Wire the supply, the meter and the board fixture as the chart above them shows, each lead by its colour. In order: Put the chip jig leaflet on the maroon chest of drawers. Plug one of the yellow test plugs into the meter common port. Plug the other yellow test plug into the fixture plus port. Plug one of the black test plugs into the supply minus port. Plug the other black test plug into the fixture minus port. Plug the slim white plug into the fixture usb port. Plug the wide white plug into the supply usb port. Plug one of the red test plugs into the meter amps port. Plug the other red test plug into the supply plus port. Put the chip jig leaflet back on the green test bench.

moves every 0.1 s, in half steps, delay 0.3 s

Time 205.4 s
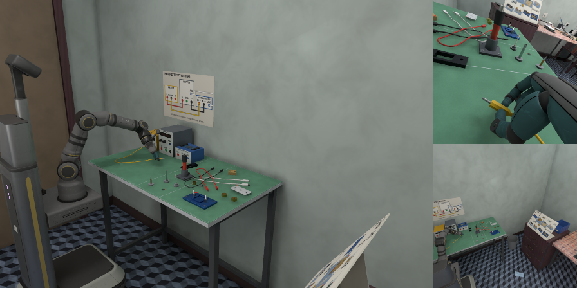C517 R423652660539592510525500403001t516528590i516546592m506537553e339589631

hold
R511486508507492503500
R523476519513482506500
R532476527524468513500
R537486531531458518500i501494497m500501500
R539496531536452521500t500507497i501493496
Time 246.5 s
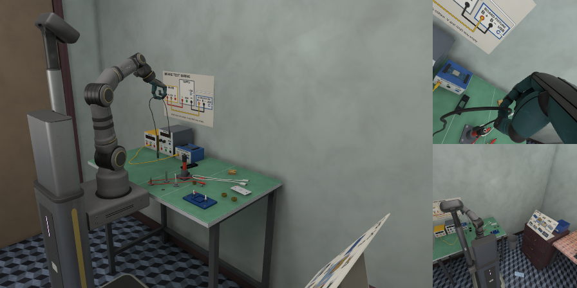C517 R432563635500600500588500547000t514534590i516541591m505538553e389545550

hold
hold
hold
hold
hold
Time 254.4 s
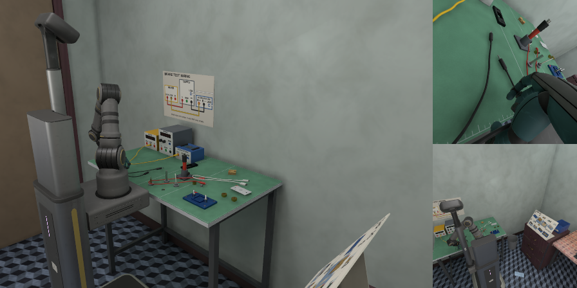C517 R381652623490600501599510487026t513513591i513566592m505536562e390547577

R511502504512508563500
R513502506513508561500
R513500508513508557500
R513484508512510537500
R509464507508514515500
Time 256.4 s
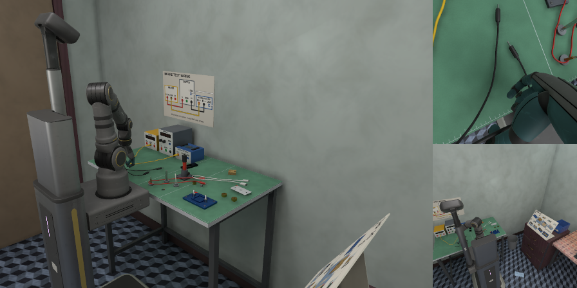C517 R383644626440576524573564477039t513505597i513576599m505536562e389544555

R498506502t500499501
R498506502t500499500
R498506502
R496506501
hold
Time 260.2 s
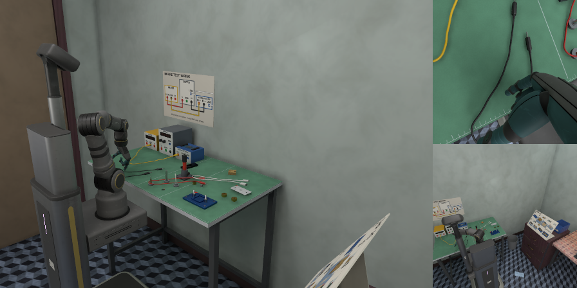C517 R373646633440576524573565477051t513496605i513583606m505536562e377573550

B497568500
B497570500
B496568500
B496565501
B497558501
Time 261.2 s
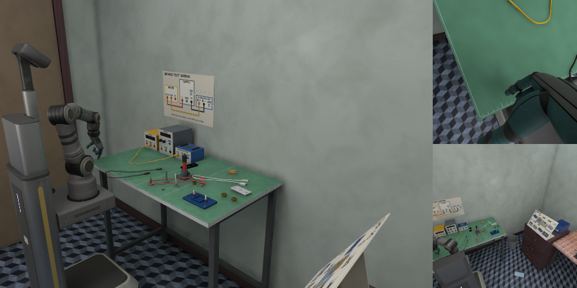C517 R325646672440576524573564478051t513496605i513583606m505536562e329573588

hold
hold
hold
R523490492500502500500t500502500i500499500
R550482482500504498500t500505496i500493493
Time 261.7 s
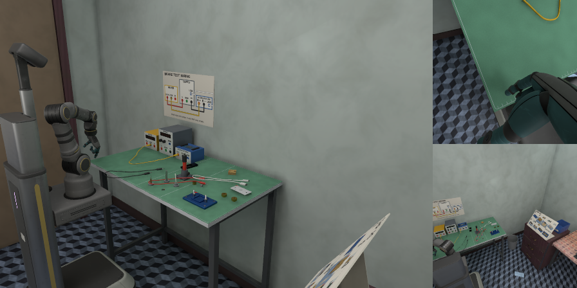C517 R322646675440576524573564478051t513496605i513583606m505536562e326573591

R585476471501512492500t500510491i500489488
R604476464502520488500t500512486i500489486
R615480458501528482500t500510489i500491491
R617486456500536476500t500510494i501490497
R617492458499542470500t500510498i501490500
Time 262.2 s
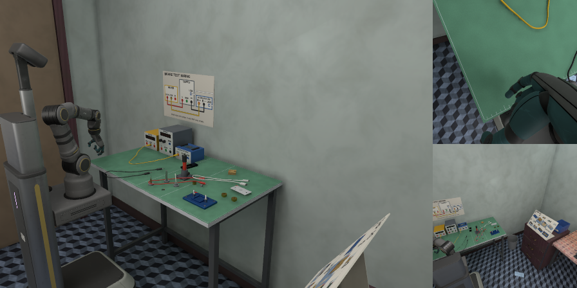C517 R333642671444578528574562474035t513506597i513571595m505536562e324575586

R615496458499546466500t501512499i501489500
R613498461497550464500i501495500
R609498461494550462500t501506500i501496500
R607500462492552463500t499495500i500498499
R607500462490550461500t500498499i501493498m500500498
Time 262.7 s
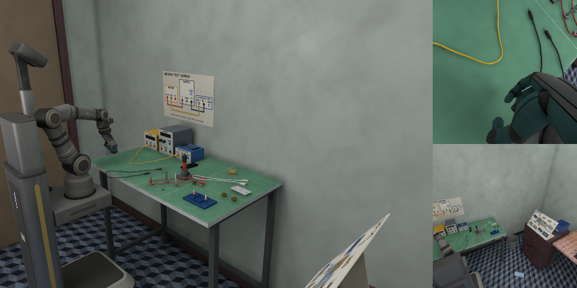C517 R359641662472587541574547451012t514522591i514556592m505536562e317577584

R610502463488550461500t500499500i500499500m500501500
R610504463486548464500t501503500m500500501
R612506463487546466500
R616510462485542466500t500503499i500497499m500500499
R618516462485538470500t500502500i500501500m499500500
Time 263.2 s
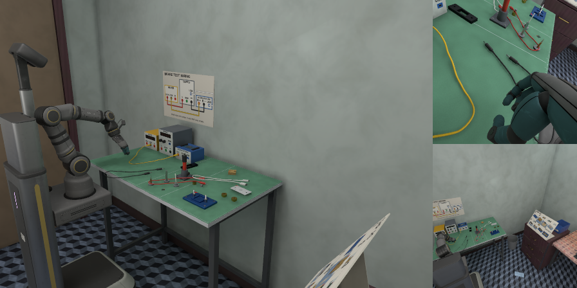C517 R384641653512592537560523423010t514522591i515553591m505537562e316575593

R618524462486532474500i500501500m499500500
R612538463489526479500m500500501
R600550469489518483500
R576552482
R552546494497506494500
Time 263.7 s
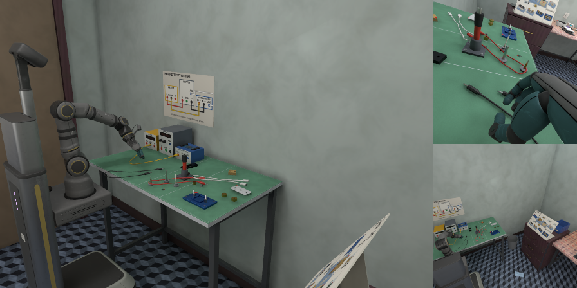C517 R409645644538590521539504408008t514524591i515554591m505536562e330571606

R529530502
hold
hold
hold
hold
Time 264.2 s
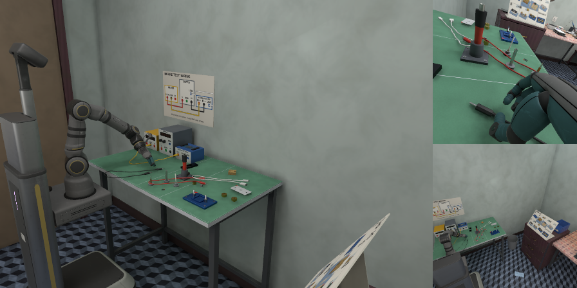C517 R420653642543589516534500406008t514525591i515554592m505536562e342572611

hold
R500500500
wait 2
R512516502500496500500
R523532503500492500500
R529540504
R523534503500494500500
R517524504
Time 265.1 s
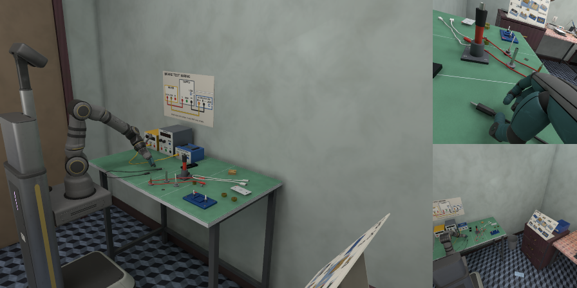C517 R421654642543589517535500406008t514525591i515554592m505536562e343572612

R510516502
R509508503
R504506501
hold
Rt500499501
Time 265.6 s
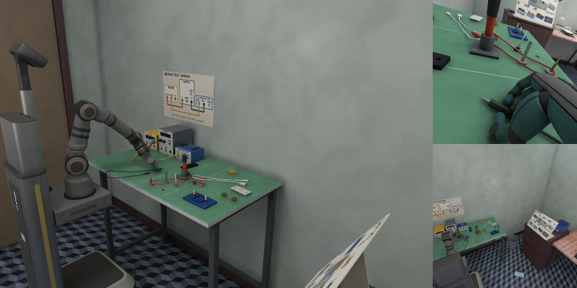C517 R425660643543589518539500408008t515525590i515554591m505536562e348574614

hold
Rt500502501i500498501
Rt500504501i500496501
hold
Ri501495500
Ri501495500
Ri500495500
Rt500500499i500498499
Rt500505497i501494496m500500498
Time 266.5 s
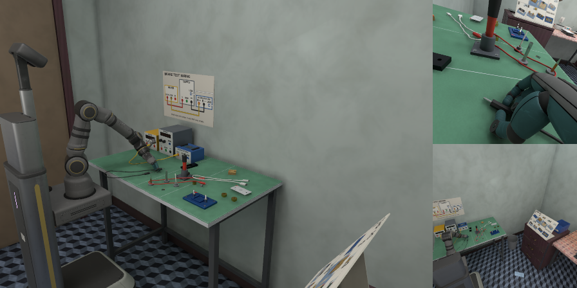C517 R425660643543588518539500408002t515528590i515550592m505536562e348574614

Rt501511494i502490494m500500497
Rt501512494i502490494
R500502500t501513494i502489494m500500497
R500496500
R500486500m500500497
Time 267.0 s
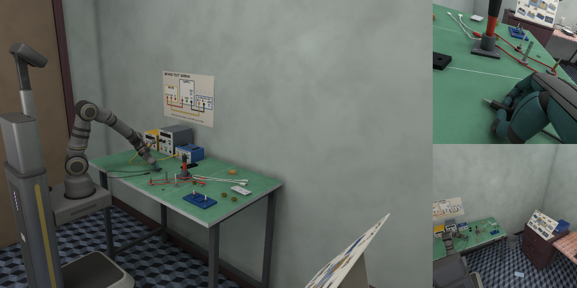C517 R426661643543588518539500408000t515529589i516547590m505537560e348574614

R502474500t501510495i502490495
R502464500t501506498i501494497m500500497
R502462500t500504498i501495498
R500464500m500500498
R500474500m500500498
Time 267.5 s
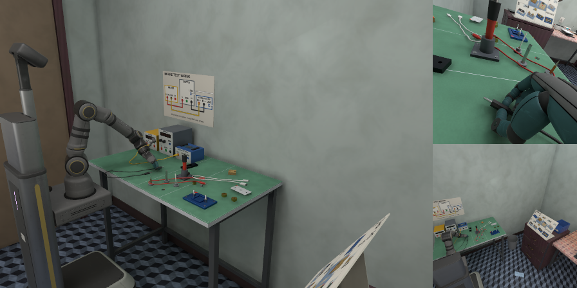C517 R426657643543589518538500408000t515530589i516547591m505537556e346573613

Rm500501498
hold
hold
R498488514
R493478533504496501500
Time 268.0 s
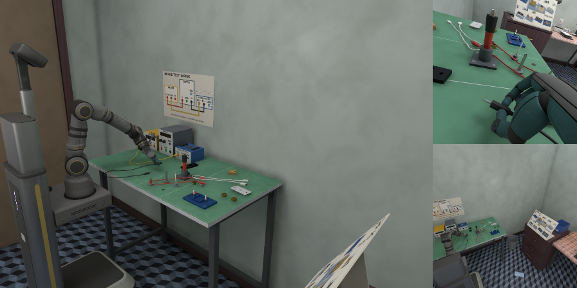C517 R425652643543589518538500408001t515529590i515547591m505537553e344572612

R485476561515488504500
R480484580524478509500
R477492592532470513500
R478498594537464517500
R477502592539462518500t501506498i501494497
R479508590537462521500t501508497i501493496
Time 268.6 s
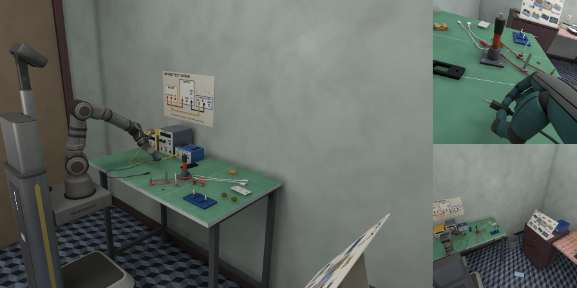C517 R423649654538588529546509411001t515529590i515547591m505538553e342572612

R483522586533468519500t502509496i502491495
R489534576527474516500t501510495i502490494
R501536561518484511500t501511494i502489493
R511530545t501512494i501488493
R512518525t502513493i501487492
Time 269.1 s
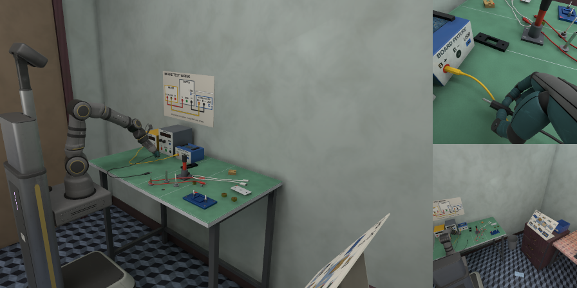C517 R417651675515580558563538432000t515530590i516547591m505538553e343572613

R508508511t502509496i501491495
Rt502506498i501494497
hold
hold
R515502516504510497500
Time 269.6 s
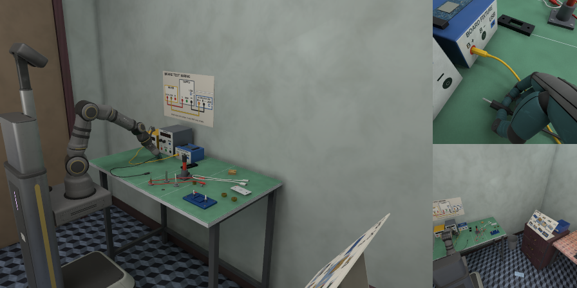C517 R418655683509577563565544438000t515529590i519547591m505538553e348574616

R529506532505522495500
R537510545505528493500
R537510545505530493500t501507497
R530508536t502509496i501492496
R524504527504512497500t502510495i501491495
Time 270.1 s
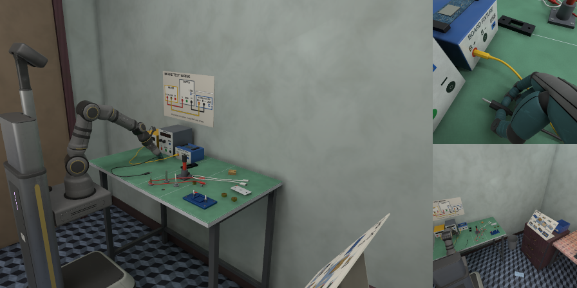C517 R421656686515575564560544434001t515529590i516547591m505538553e352576619

R517500516t502511494i501490494
Rt501507497i500493497
Rt501506497i500494497
hold
hold
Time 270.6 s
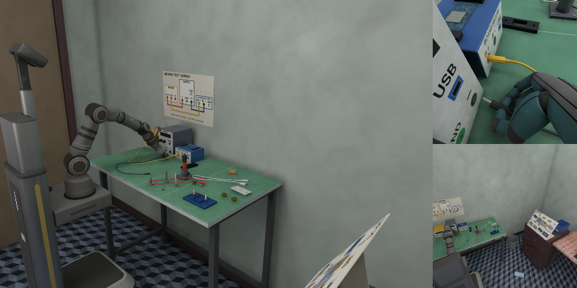C517 R427657692524573563553544428000t516530590i517547592m505538553e357579624

R498496500496486503500
R498494500495476507500
R498494500495478507500
hold
hold
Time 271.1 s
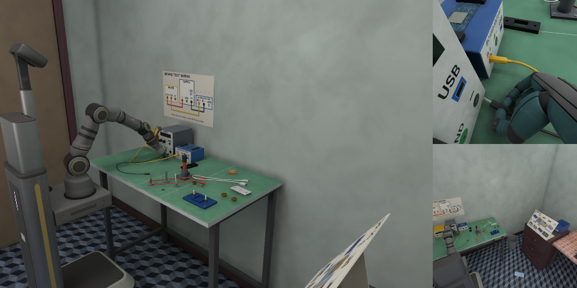C517 R427657693521574563556544430000t516529590i515547592m505538553e357579623

hold
R502498502500498500500
R505498505500496498500
R507498507
R509498509
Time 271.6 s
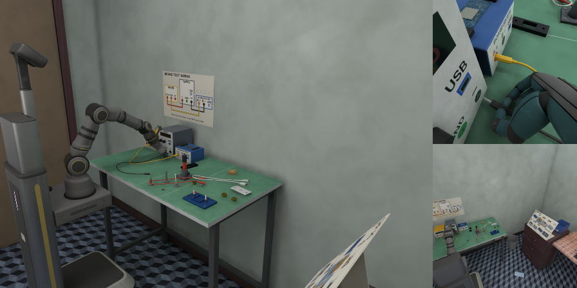C517 R426656693515576564560544433000t516529590i515547592m505538553e357579623

R511492504
R514488502
R512488502502500500500t501507497i502492495
Rt501509497i502491495
Rt501510496i502490494
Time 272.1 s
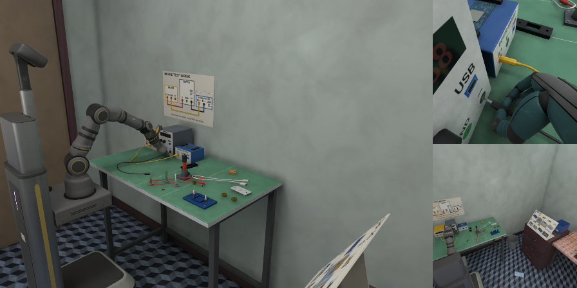C517 R428655694514576564561544434000t515529590i515547592m505538553e358579623

Rt502511495i502489493
R503498504t502512494i502487492
Rt503513493i503487491
R496504499t502513493
R487510496
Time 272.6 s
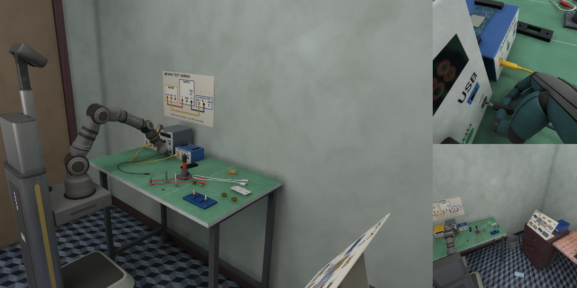C517 R429655694514575564561544434000t515530590i515547592m505538553e359579623

R487512496t502512494i503488492
Rt501508497i501492496
R498502498t501505498i501494497
hold
hold
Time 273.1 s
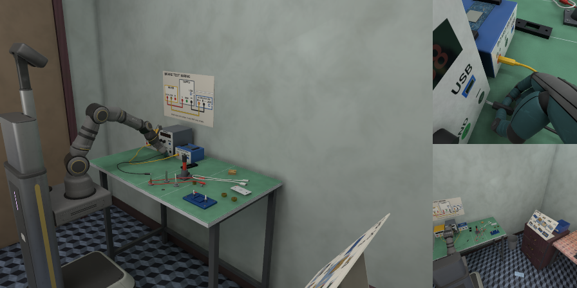C517 R427656693514575564561544435000t515530590i515547591m505538553e358579623

R504492497
R505486495
R505484495
hold
hold
hold
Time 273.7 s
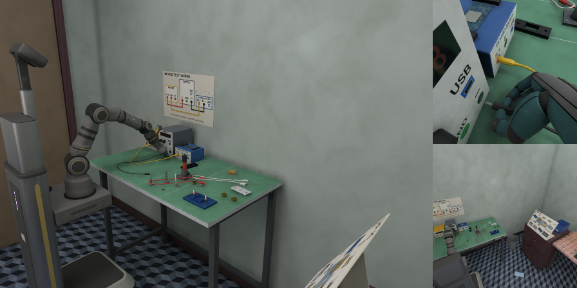C517 R427655693514575564561544434000t516529590i515547592m505538553e357578622

R502498502502498500500
R505496505504496497500
R507496507
R507498509
R509500507
R509500507
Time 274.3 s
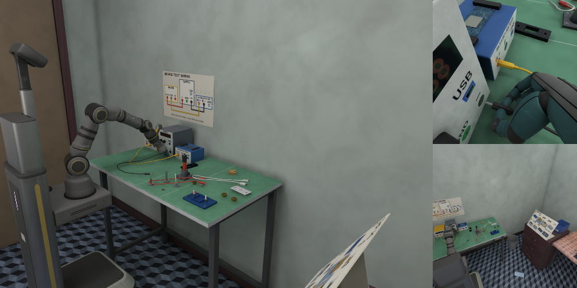C517 R428654693514574565562545436000t516529590i515547592m505538553e357578622

hold
hold
Rt501507497i502492496
Rt501509496i502491495
Rt501510496i502490494
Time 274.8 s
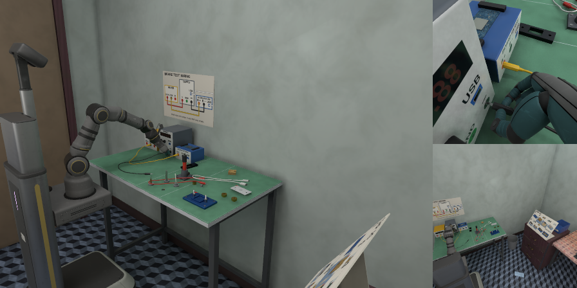C517 R429654694514574566563544436000t515529590i515547592m505538553e358579623

Rt501511494i501488492
Rt502514493i502486490
R505502507t502515492i503485490
R510502513
R513502516t503515492
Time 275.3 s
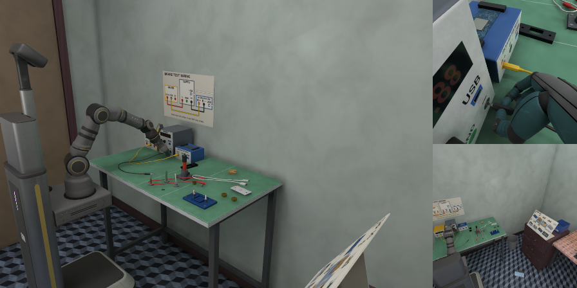C517 R429654694514574566563544436000t515530590i516547592m505538553e358579623

R513500516
R513500516
R515500516
R512500514
hold
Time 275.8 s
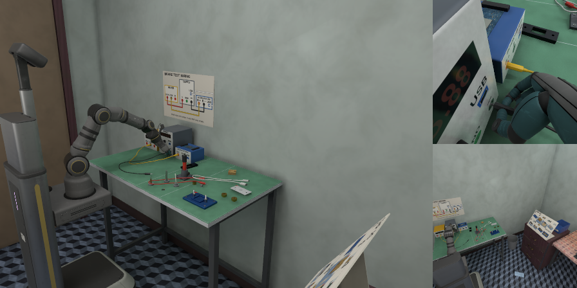C517 R430654696514574565563544436000t514530590i515547592m505538553e360580624

hold
R505498507
R505498503
R502498500
R500498498
R500498498
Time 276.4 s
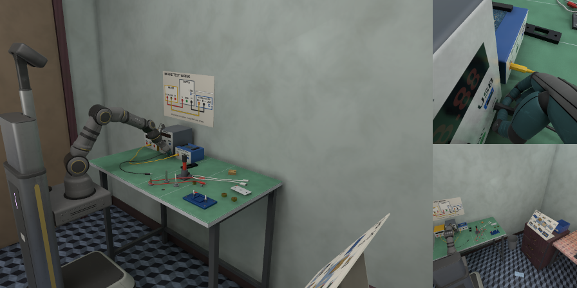C517 R431654697514574566563544436000t513530590i515547592m505538553e361581625

hold
R500498500
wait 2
Rt502508496i502492495
Rt499500500i500499500
Rt500499500i500501500
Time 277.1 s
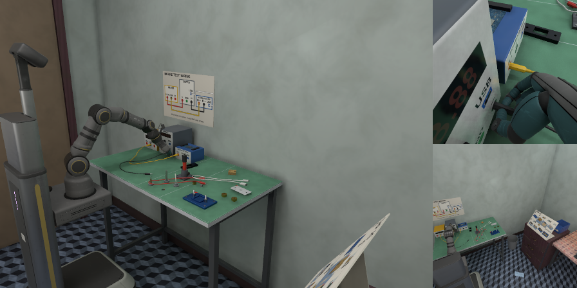C517 R431654697514574566563544436000t515530590i516547592m505538553e360580624

Rt500498500i499501500
Rt500498500i499501499
Rt500497500i499502499
Rt500495500i499506499m500499503
Rt500497500m500499506
Ri499503500m500499506
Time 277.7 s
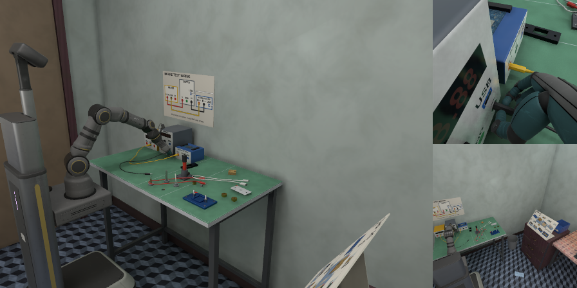C517 R431654697514574566563545436003t514528590i515550592m505538553e360580624

Rm500500505
R500490490i500499500m500500504
R498474476
R491454453498502498500m500500503
R479438430493508497500m500500501
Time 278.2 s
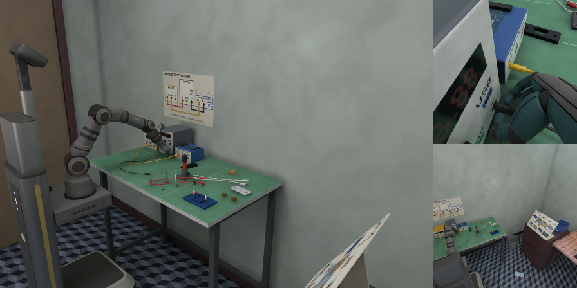C517 R431654696514574566563544436008t514524590i515555591m505536559e360580624

R468440410489514496500
R462452396483522494500
R459470389479528493500
R456484385474534492500
R454492386471538492500
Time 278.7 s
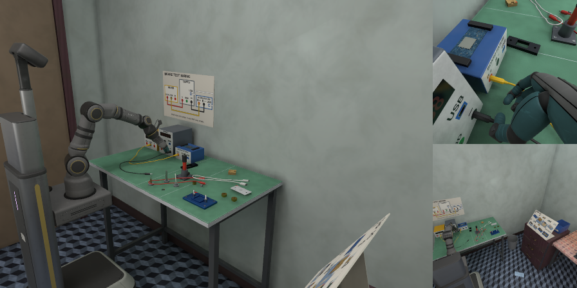C517 R427644683519576562560541432008t514524590i515554591m505536562e348574615

R455498387469542495500
R457500389467542497500
R457504389467540499500
R457508387470538501500
R457514387472536502500
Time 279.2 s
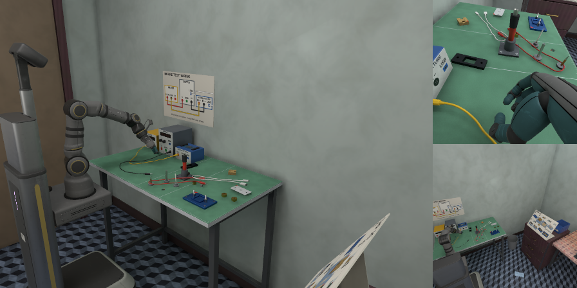C517 R418641658537584539541523412008t514524590i515554591m505536562e335571608

R460528393476532504500
R467546404482526503500
R481556426488518502500
R497554456492510501500
R507540481
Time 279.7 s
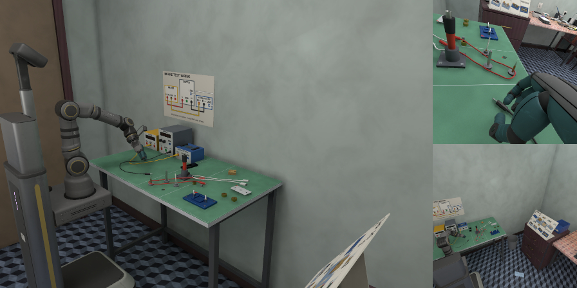C517 R409644633543589511517504401008t514524590i515554591m505536562e329571605

R507524495
hold
hold
hold
R512516502500510500500
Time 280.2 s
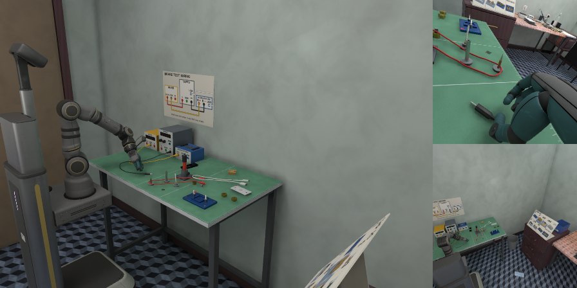C517 R408653625543590505511500401008t514524590i515554591m505536562e332571606

R523530505500518500500
R529538506500520500500
R525532504500514500500
R516522502
R510516500
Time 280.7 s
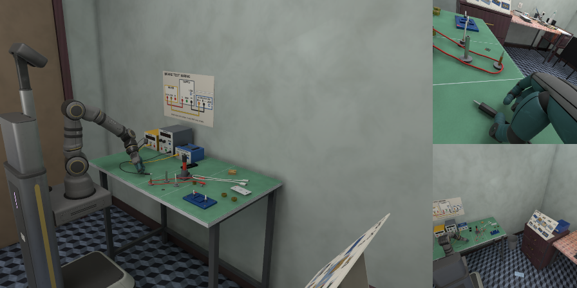C517 R411658626543590501503500400008t514524590i515554591m505536562e339572610

hold
R504504499
hold
hold
Rt500504501i500496501
hold
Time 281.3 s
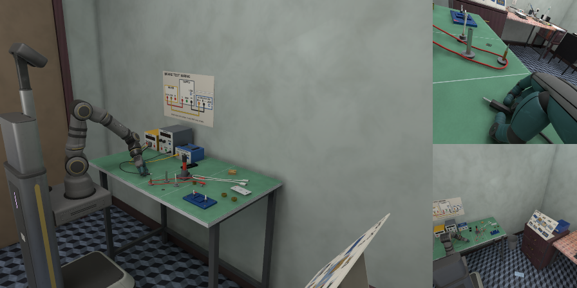C517 R413660626544590500500500400008t514525590i515554591m505536562e343572612

R502504500i500496501
Ri501495500
Rt500502500i501495500
Rt500499500i501497500
Rt500502498i500496497m500500499
Rt500508496i501492495m500500497
